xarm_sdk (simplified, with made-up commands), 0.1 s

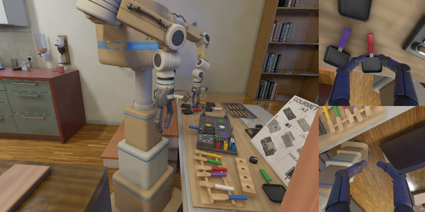R 330 -294 228, 0 0 -100, 7 -100 0, 23, tips 0 -20 146, 0 20 146. L 175 409 73, 0 0 -100, 71 -71 0, 28, tips 0 23 146, 0 -22 146. Base. Camera 611 -760 515, -51 78 -35, 83 55 3
right.set_servo_cartesian([329.7, -294.3, 227.9, 179.9, 0.0, 4.0])
right.set_gripper_position(156)
right.move_thumb(0.0, -20.1, 145.9)
right.move_index(0.0, 19.7, 146.3)
left.set_servo_cartesian([174.5, 409.2, 73.1, 180.0, -0.3, 45.1])
left.set_gripper_position(191)
left.move_thumb(0.0, 23.0, 145.7)
left.move_index(0.0, -22.0, 146.3)
base.move(0.0, 0.0, 0.0)

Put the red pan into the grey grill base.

right.set_servo_cartesian([329.5, -294.3, 228.0, 179.9, 0.0, 4.0])
right.set_gripper_position(155)
right.move_thumb(0.0, -19.3, 145.2)
right.move_index(0.0, 19.6, 145.8)
left.set_servo_cartesian([174.2, 409.1, 65.8, 179.9, -0.3, 45.1])
left.set_gripper_position(190)
left.move_thumb(0.0, 22.2, 145.7)
left.move_index(0.0, -22.1, 146.2)
